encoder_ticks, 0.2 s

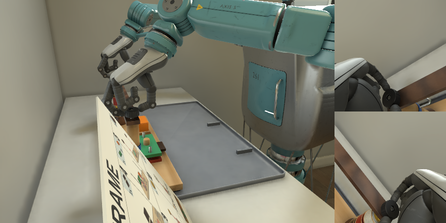R joints 119 27 -100 83 78 -64 49, 651 -107 191, -1 -1 -100, 98 21 -1, 18, tips 17 24 107, 17 70 108, 6 44 65. L joints 111 39 -88 89 63 -82 66, 650 234 193, 0 1 -100, -96 -28 0, 18, tips 18 -24 107, 17 -69 108, 7 -44 63. Torso joints 211. Base. Camera 708 698 384, -26 -89 -37, -96 28 -1
3398,2355,911,2989,2931,1323,2605,18,17,24,107,17,70,108,6,44,65,3315,2497,1043,3055,2763,1115,2794,18,18,-24,107,17,-69,108,7,-44,63,211,0,0,2048

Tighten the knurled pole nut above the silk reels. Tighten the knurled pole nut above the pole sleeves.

3335,2385,995,2918,3087,1383,2184,18,17,24,107,17,69,108,6,43,72,3318,2406,1034,2983,2722,948,3042,18,17,-24,107,17,-69,108,7,-43,70,211,0,0,2048
